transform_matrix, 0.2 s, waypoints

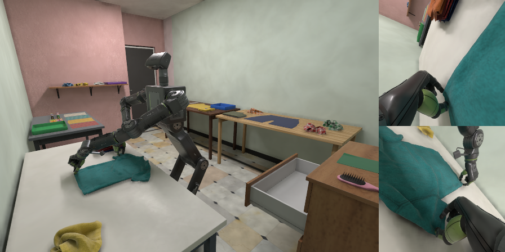R 303 -217 795, 2 -1 -100, 89 46 1, 12, tips 14 27 124, 15 66 125, 6 44 74, -10 40 66, -21 39 60. L 613 -131 794, 46 0 -89, -2 100 -2, 12, tips 13 -27 124, 15 -66 125, 7 -44 74, -10 -40 66, -22 -39 59. Base. Camera 642 1142 1370, -57 -78 -27, -81 59 -2
right matrix: -0.461 0.887 0.018 0.303 0.887 0.461 -0.014 -0.217 -0.020 0.010 -1.000 0.795; gripper: 0.012; thumb: 0.014 0.027 0.124; index: 0.015 0.066 0.125; middle: 0.006 0.044 0.074; ring: -0.010 0.040 0.066; little: -0.021 0.039 0.060
left matrix: -0.887 -0.021 0.461 0.613 -0.025 1.000 -0.004 -0.131 -0.461 -0.015 -0.888 0.794; gripper: 0.012; thumb: 0.013 -0.027 0.124; index: 0.015 -0.066 0.125; middle: 0.007 -0.044 0.074; ring: -0.010 -0.040 0.066; little: -0.022 -0.039 0.059
base: 0.000 0.000 0.000

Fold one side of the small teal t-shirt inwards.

right matrix: -0.459 0.888 0.010 0.303 0.888 0.460 -0.014 -0.218 -0.017 0.003 -1.000 0.792; gripper: 0.013; thumb: 0.015 0.027 0.124; index: 0.015 0.067 0.125; ring: -0.010 0.041 0.065; little: -0.021 0.040 0.059
left matrix: -0.895 -0.029 0.446 0.612 -0.034 0.999 -0.003 -0.129 -0.446 -0.018 -0.895 0.789; thumb: 0.016 -0.027 0.124; ring: -0.010 -0.041 0.067
